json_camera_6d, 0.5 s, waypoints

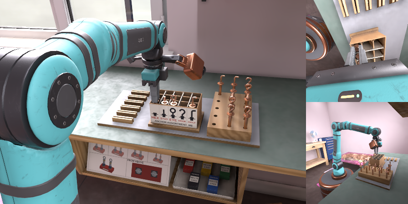R 9 -15 957, 6 85 52, 30 -52 80, 12. Base. Camera 613, -6 -85 -53
{"arm": {"position": [0.009, -0.015, 0.957], "rotation": [-0.951, -0.108, 0.291, 0.304, -0.517, 0.800], "gripper": 0.012}, "base": [0.000, 0.000, 0.000]}

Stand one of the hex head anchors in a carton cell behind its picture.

{"arm": {"position": [0.009, -0.014, 0.957], "rotation": [-0.951, -0.108, 0.291, 0.304, -0.517, 0.800], "gripper": 0.027}, "base": [0.000, 0.000, 0.000]}
